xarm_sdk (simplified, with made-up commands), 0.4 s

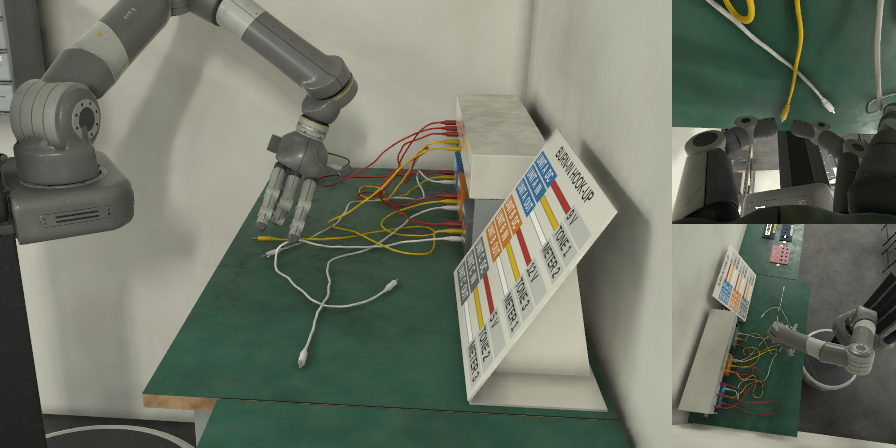R 424 -86 42, -39 6 -92, -40 -91 11, 16, tips 0 -21 158, 30 125 157, 0 18 160, -30 125 157. Base. Camera -120 -1391 560, 43 83 -35, 89 -46 0
arm.set_servo_cartesian([424.2, -86.0, 42.0, 173.4, 22.3, -26.1])
arm.set_gripper_position(87)
arm.move_thumb(0.0, -20.7, 158.2)
arm.move_index(30.3, 124.7, 156.9)
arm.move_middle(0.0, 18.3, 160.3)
arm.move_ring(-30.3, 124.6, 156.9)
base.move(0.0, 0.0, 0.0)

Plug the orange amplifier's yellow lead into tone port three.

arm.set_servo_cartesian([412.7, -88.1, 36.0, 175.4, 23.7, -32.5])
arm.move_thumb(0.0, -21.4, 157.7)
arm.move_index(30.3, 125.1, 157.2)
arm.move_middle(0.0, 18.3, 160.7)
base.move(0.2, 0.0, 0.0)
